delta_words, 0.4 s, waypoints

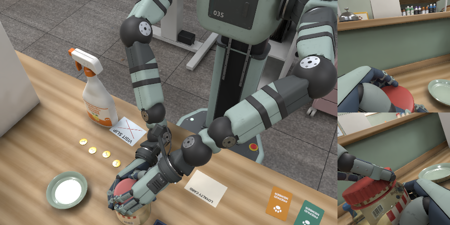R -101 754 315, 14 22 -96, -99 -3 -15, 81, tips 13 -19 98, 18 89 104, 3 83 106, -10 82 102. L -108 687 318, -67 72 21, 43 14 89, 59, tips 16 -1 106, 17 -67 106, 3 -78 106, -9 -80 102. Camera 803, 0 78 63, 100 1 0

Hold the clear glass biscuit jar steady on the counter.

R down 1 near 1 tipaway 0 close 5t500507503i499496501m500498500r500498501 L right 3 down 3 away 4 cw 26 close 15t494469498i499513498m501517498r501506501
